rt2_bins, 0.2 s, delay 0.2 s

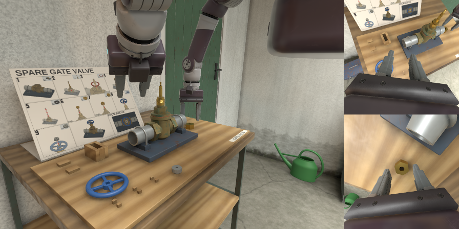R 501 -198 60, -1 1 -100, 76 65 0, 54. L 389 209 235, 60 -36 -71, -52 -85 -1, 38. Base. Camera 46 492 297, 60 -75 -26, -78 -63 2

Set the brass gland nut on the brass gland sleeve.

0 128 127 119 128 128 127 110 128 128 128 128 128 128 152 128 128 128
